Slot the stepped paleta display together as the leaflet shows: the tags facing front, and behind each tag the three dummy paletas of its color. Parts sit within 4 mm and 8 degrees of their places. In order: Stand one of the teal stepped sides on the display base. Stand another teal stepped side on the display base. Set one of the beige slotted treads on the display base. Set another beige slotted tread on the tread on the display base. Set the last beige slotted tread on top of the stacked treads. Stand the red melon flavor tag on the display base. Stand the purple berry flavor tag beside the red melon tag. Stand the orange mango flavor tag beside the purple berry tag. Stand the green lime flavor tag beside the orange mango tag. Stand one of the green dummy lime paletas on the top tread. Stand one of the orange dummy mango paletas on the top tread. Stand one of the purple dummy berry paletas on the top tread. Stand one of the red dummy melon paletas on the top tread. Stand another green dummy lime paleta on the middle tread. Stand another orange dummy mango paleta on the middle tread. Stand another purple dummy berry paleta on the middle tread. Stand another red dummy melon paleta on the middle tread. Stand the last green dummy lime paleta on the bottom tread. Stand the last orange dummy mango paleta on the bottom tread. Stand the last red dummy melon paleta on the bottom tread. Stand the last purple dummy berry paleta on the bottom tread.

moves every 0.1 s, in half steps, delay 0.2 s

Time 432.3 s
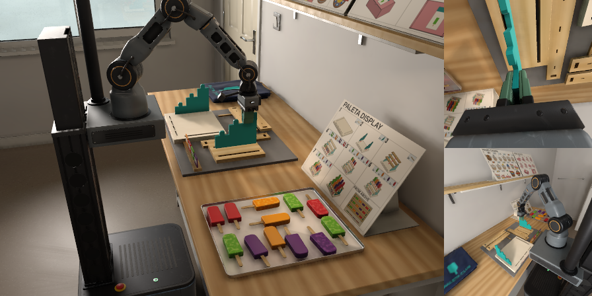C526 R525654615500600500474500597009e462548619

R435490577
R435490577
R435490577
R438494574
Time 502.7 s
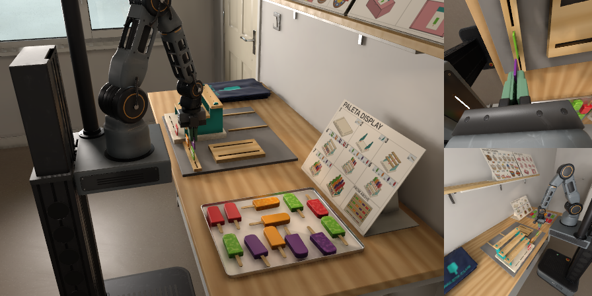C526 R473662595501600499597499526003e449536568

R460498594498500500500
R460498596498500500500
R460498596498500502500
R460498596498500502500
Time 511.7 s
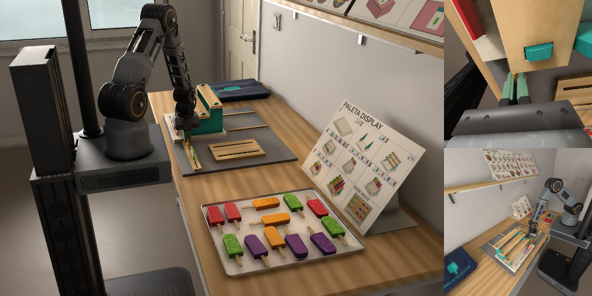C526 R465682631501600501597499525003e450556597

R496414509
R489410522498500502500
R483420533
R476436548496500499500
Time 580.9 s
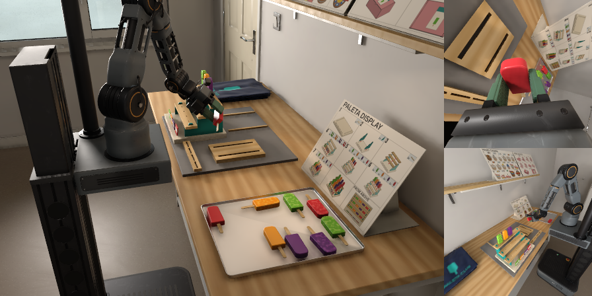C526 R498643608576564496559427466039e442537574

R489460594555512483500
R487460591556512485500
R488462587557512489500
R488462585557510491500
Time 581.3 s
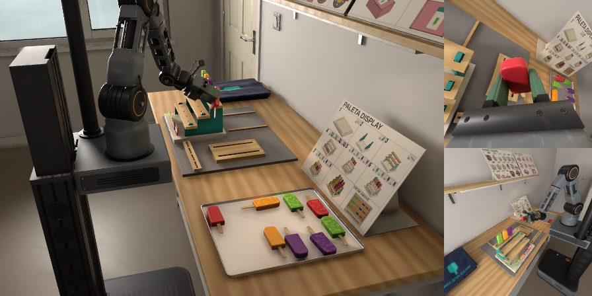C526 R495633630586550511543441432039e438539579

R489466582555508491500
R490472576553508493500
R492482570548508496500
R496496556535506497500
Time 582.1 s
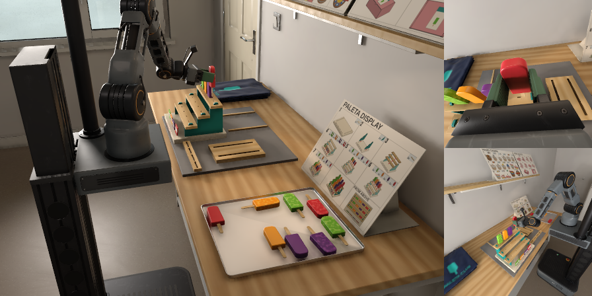C526 R491624662593527526527499404039e435548593

hold
hold
hold
R500500500
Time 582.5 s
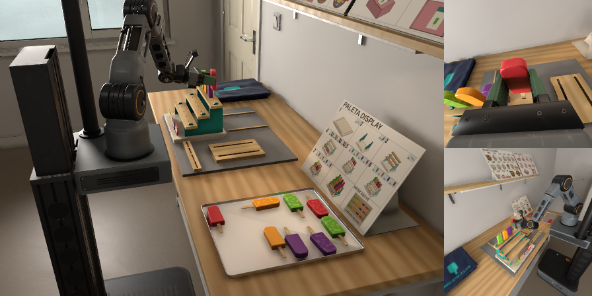C526 R492627664593526526527502404039e436551597

R500502500
R498506500500500502500
R498506498
R498506498
R500506500
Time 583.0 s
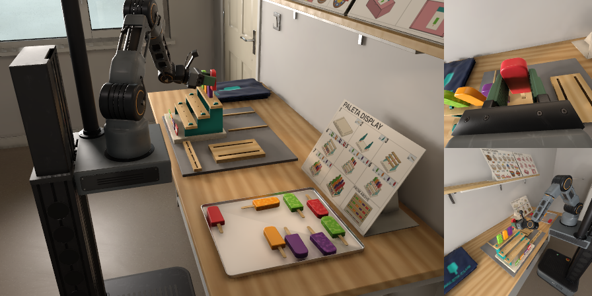C526 R492628664593526526526502404039e436551597

R500506500
R500506500
R500506498
R500508500
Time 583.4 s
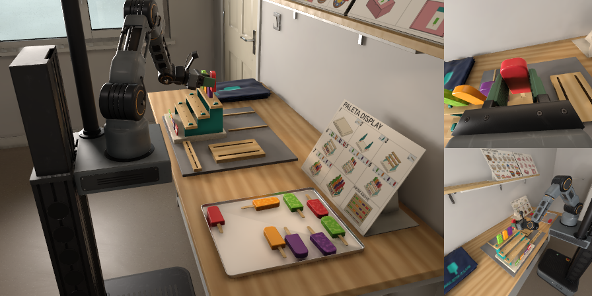C526 R492629664593527526527502404039e436552597

R500510500
R498510500
R498508498
hold
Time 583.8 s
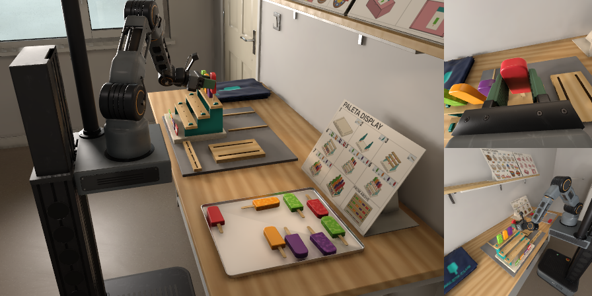C526 R492631664593527526527502404039e436553598

R500502500
hold
hold
R498512500
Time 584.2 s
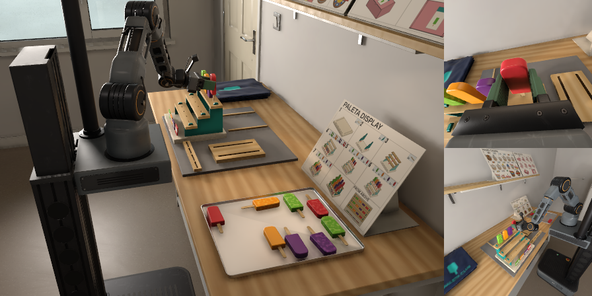C526 R492632664593526526527502404039e437554599

R498524500
R498530500
R498528500
R498524498
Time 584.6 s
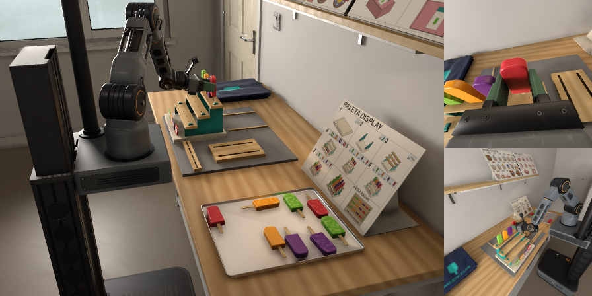C526 R492635664593526526527502404039e437556601

R498518500500500502510
R498510500500500502509
hold
hold
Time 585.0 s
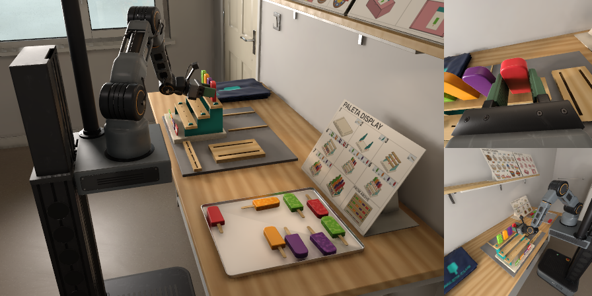C526 R492641664593527526526502404039e437559603

hold
hold
hold
hold
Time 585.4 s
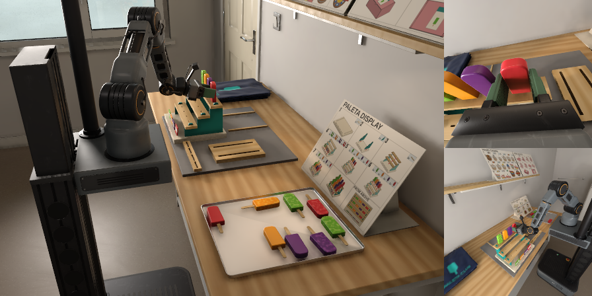C526 R492641664593527526526502404045e437559603

R498498498
R481494494
R462488488
R456476487
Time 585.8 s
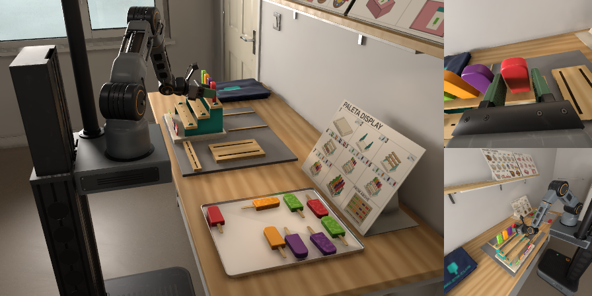C526 R491641664593527526526502404048e437559603

R462470488498498500500
R479476483496494501500
R495488474489490502500
R515502458481486504500
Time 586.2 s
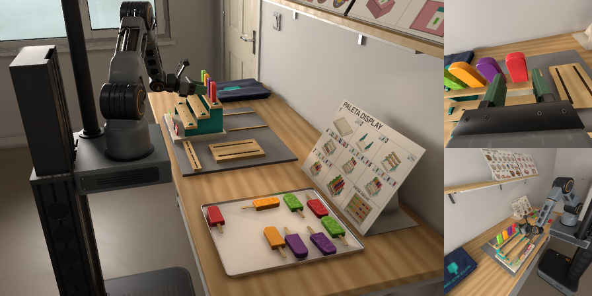C526 R482636661592527527528501404048e432554600

R531514441472482508500
R547526422465478513500
R558532406460476516500
R562536398459478518500
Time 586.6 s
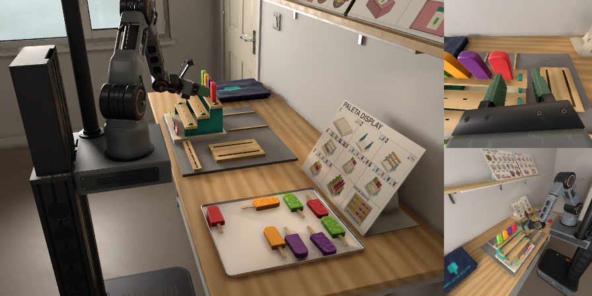C526 R486637650587537533540486409048e434548593

R563538395461480520500
R561538394465484521500
R561536394467486522500
R560536396469486522500
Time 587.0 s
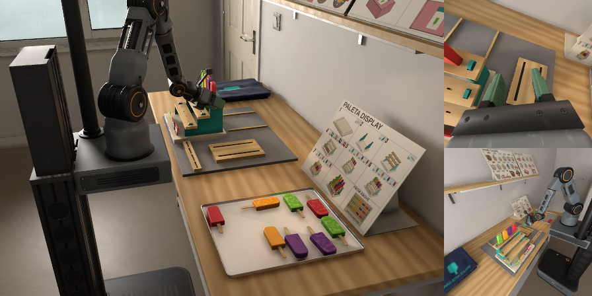C526 R500645628575558532557467425048e445541581

R561536394470486524500
R563536393472486525500
R561534394473484523500
R561536394473482521500
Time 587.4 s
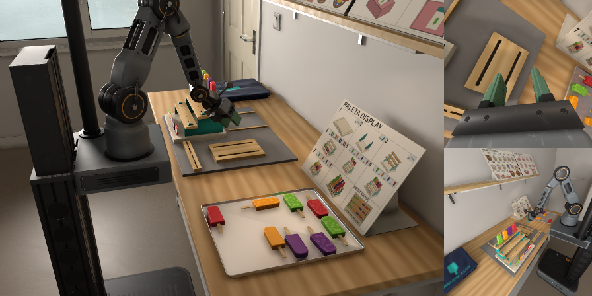C526 R514654604560577524571463441048e455539570

R563536393475482521500
R563536395475478521500
R561536394475476521500
R561536392475474521500
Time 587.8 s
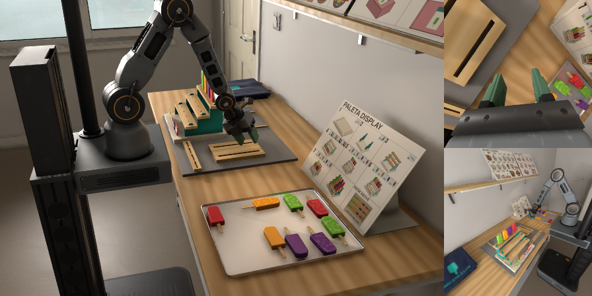C526 R528661580543589514585466459048e467542560

R562536390473470521500
R564534391471468521500
R565534393469466520500
R562532397467466520500
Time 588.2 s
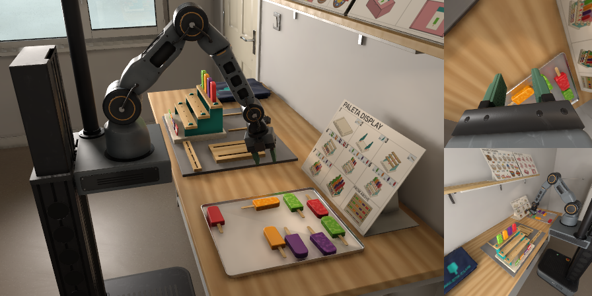C526 R541669556525597503596475486048e480550550

R560532400467468520500
R552530417472472517500
R542532435477478514500
R527532461484486509500
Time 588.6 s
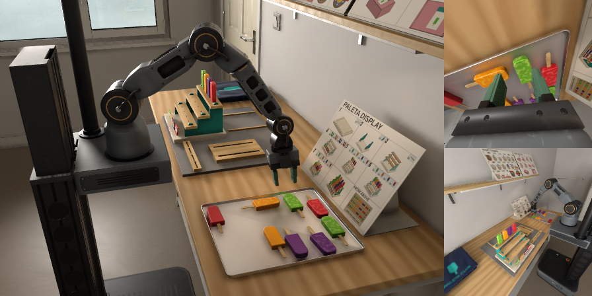C526 R554676533511598484599491514048e491563542

R514530482491492506500
R507518497
R504506503
hold
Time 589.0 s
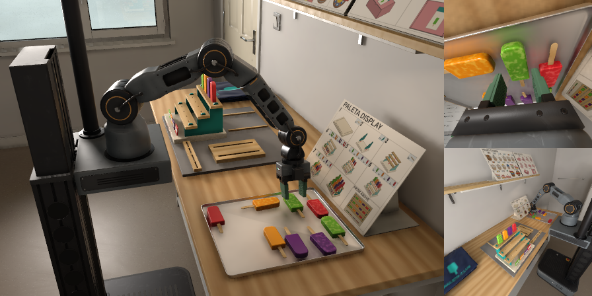C526 R559682525505597475597501524048e497574539

hold
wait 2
R500502502
R499504506
R496508507500498500500
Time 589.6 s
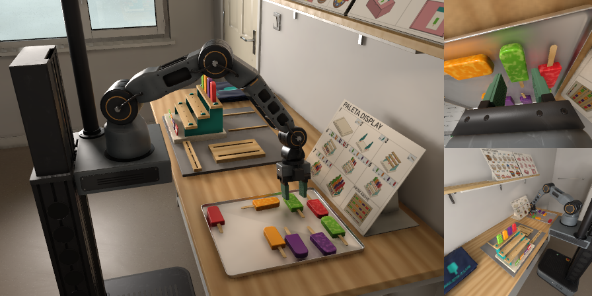C526 R559683525506597475597500524048e498574540

R496508507
R497508505
R500508502
R500510500
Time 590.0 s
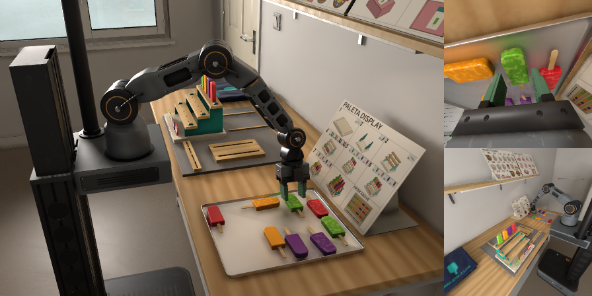C526 R559684526506597475597500525048e498575540

R500512500
R500512500
R500512500
R500510500
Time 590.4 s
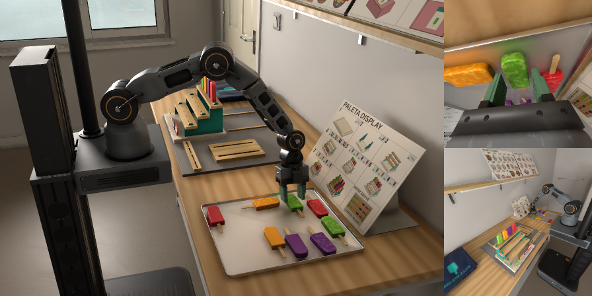C526 R559686527506597475597500525048e499576540

R500510500
R500508500
hold
hold
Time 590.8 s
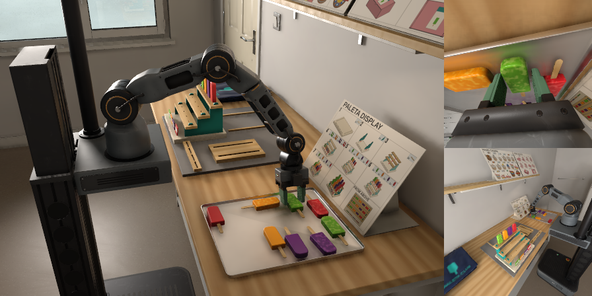C526 R559689527506597475597500525048e499578540

hold
R500500500500500500460
R500500500500500500460
R500500500500500500460
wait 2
R500500500500500500460
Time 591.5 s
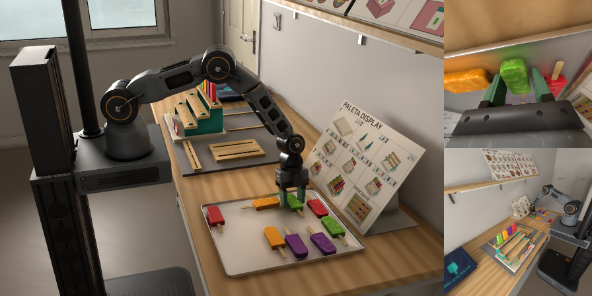C526 R559689527506597475597500525046e499579540

hold
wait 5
R500478500
R500458502
R496450509503502496500
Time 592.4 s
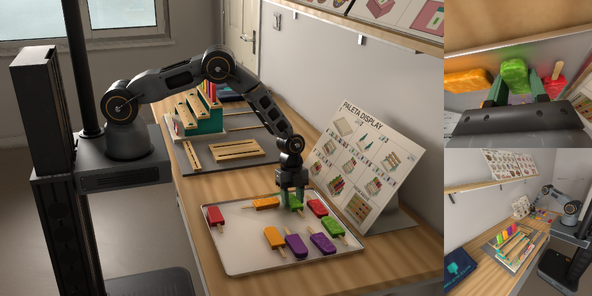C526 R559689527506597475597500525039e500579540

R489454522508504493500
R477454544514508491500
R463454568519510488500
R453450586524512484500
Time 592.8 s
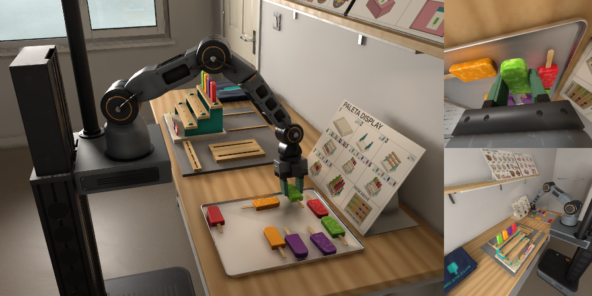C526 R558680529509597477597497523039e496570541

R449448600528516483500
R446446603528516481500
R445446605527516479500
R444446603527514479500
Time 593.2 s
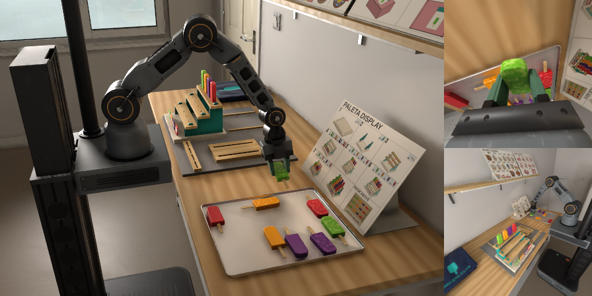C526 R548669547519598493598482512039e485555547

R446446601526512481500
R446444603525512479500
R445444605525510479500
R448444604525508479500
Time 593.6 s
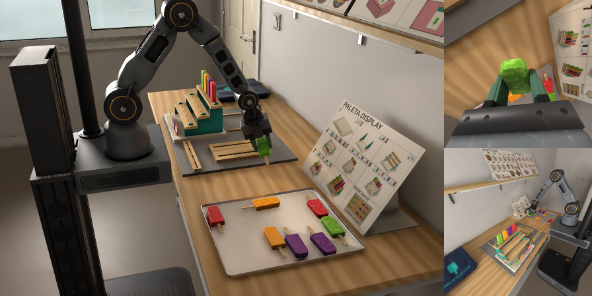C526 R536657570534594509594466497039e470543553

R448444604527506479500
R445444605527506479500
R445442607529504479500
R445442607529504479500
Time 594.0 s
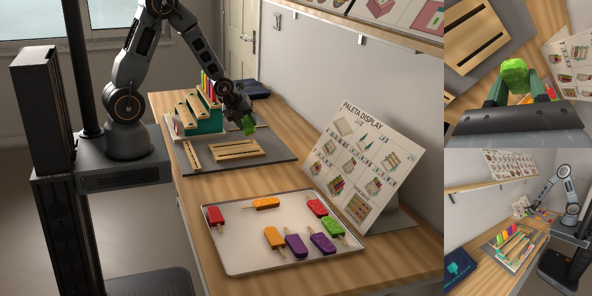C526 R524645592550583524587453483039e455536557

R445442605530504482500
R445440605530502484500
R445440605532504484500
R444442605533506487500
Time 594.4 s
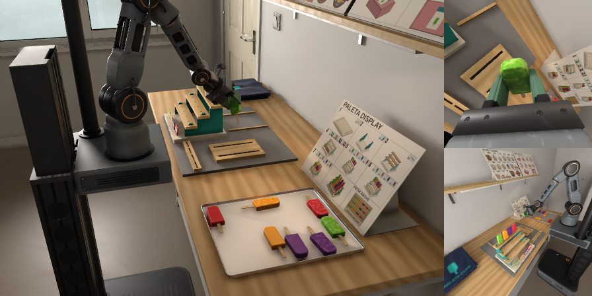C526 R512633615563568538578446468039e444533559

R443442607533506488500
R444442605535508491500
R444444601536510493500
R445444599536512495500
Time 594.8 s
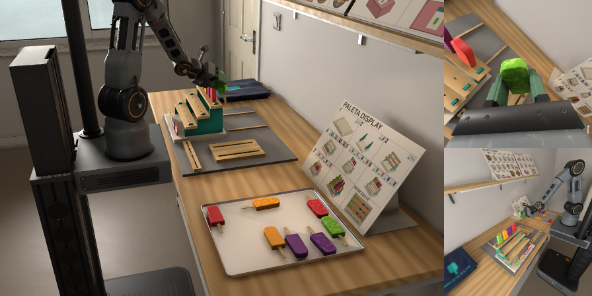C526 R499620637571551550571448452039e437532563

R442442600536516495500
R442446600537518499500
R444452601538520502500
R444462601538524504500
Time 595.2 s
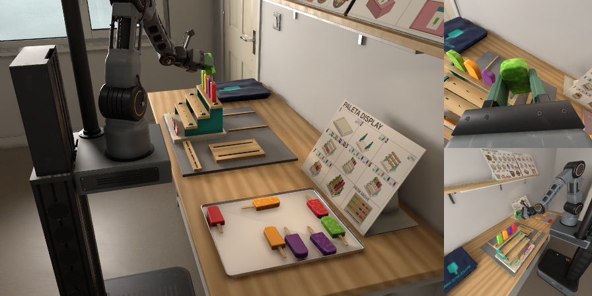C526 R487607660578533553563462432039e433535572

R444476601537526508500
R448498595533526509500
R456520585529526510500
R467546569521522508500
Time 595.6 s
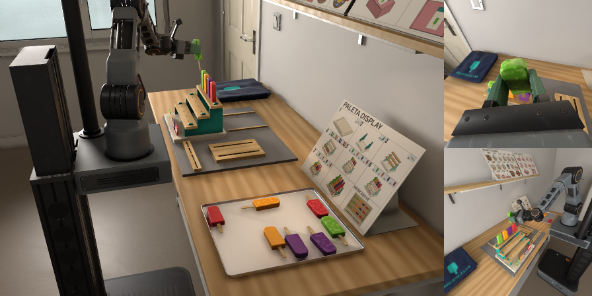C526 R474599682586523546550486414039e428543588

R476568558514520509500
R486590546507516508500
R495606534499512504500
R500602520496506501500
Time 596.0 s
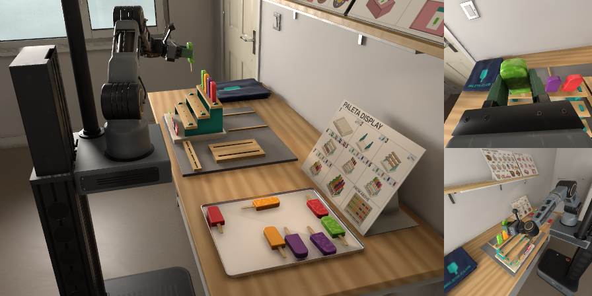C526 R466608698592523533533504406039e424561606

R504590511494504501500
R505564503
R506544501
R502522500
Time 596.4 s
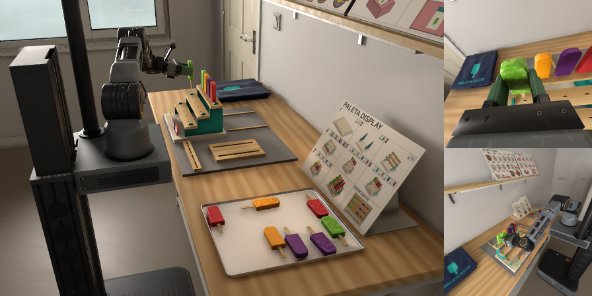C526 R466630704593525526526503404039e423579616

R500508498
hold
hold
hold
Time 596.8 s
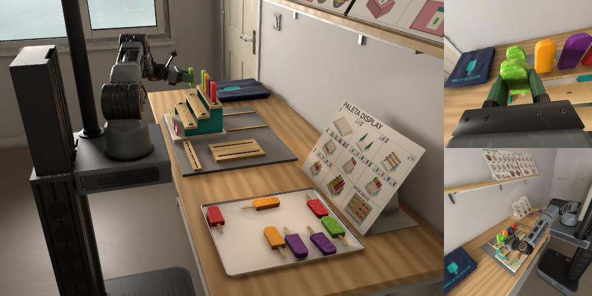C526 R466636704593526526526502404039e423583617

R502502500
R502506500
R502510500
R502510500
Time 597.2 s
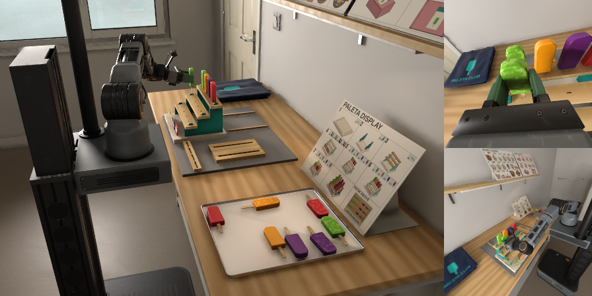C526 R467637704593526526526502404039e423583617

R500508500
R500506500
R500504500
R500506500
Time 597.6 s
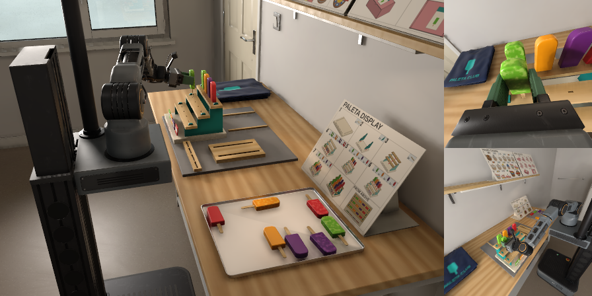C526 R467639704593526526526502404039e424585618

R500508500
R500510500
R500510498
R500508498
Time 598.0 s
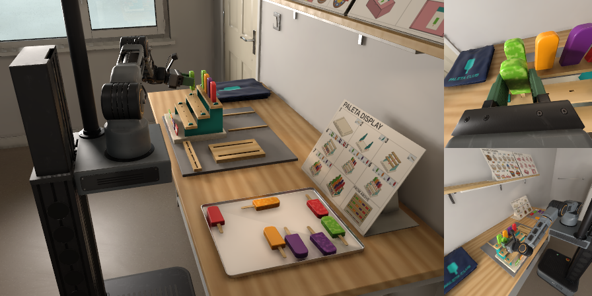C526 R467640704593526526526502404039e423586618

R500504500
R500502500
hold
hold
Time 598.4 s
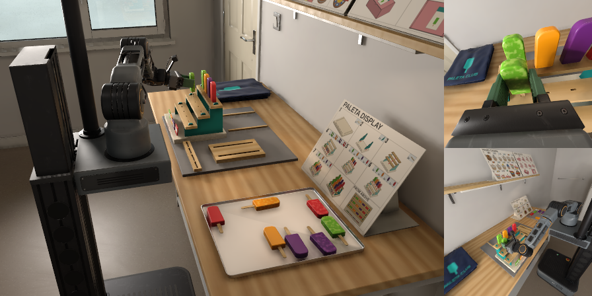C526 R467642704593526526526502404039e423587618

R500510500
R500524500
R500532500
R498530500
R498524500
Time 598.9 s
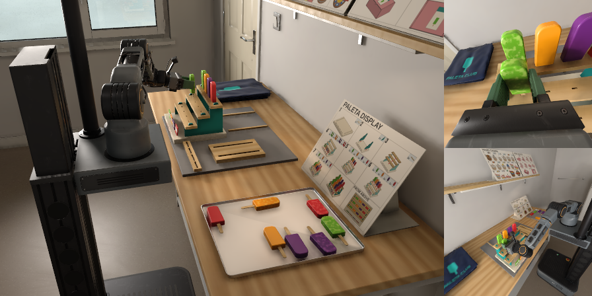C526 R467645704593526526526502404039e423589619

R500516500500500500510
R500508500500500502509
hold
hold
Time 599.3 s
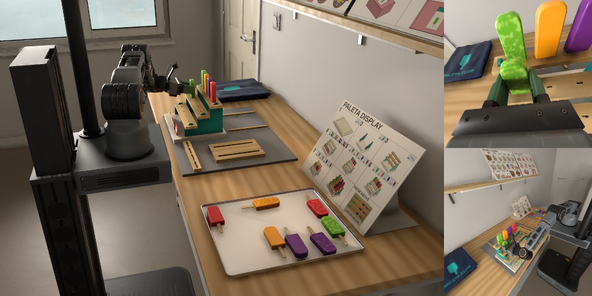C526 R467650704593525526526502404039e423593620

hold
R500500498
hold
R500500500
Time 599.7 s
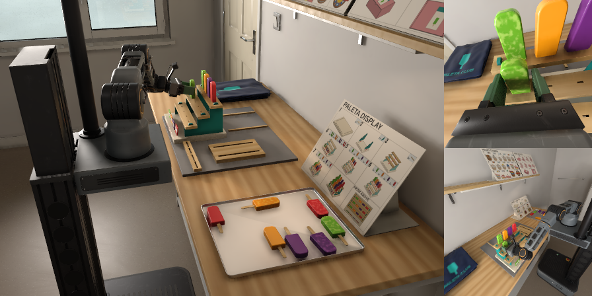C526 R467651704593526526526502404048e423593620

hold
hold
hold
R481494494
R464486488
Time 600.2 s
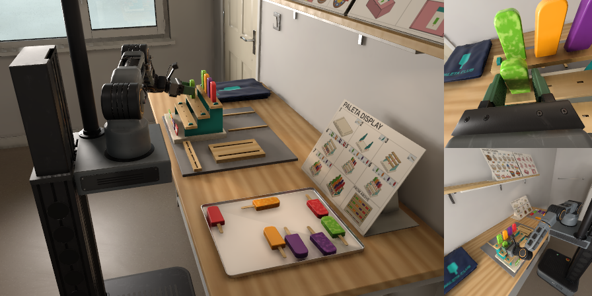C526 R467651704593526526526502404048e423593620

R463474490
R477462493
R487440495
R490418498
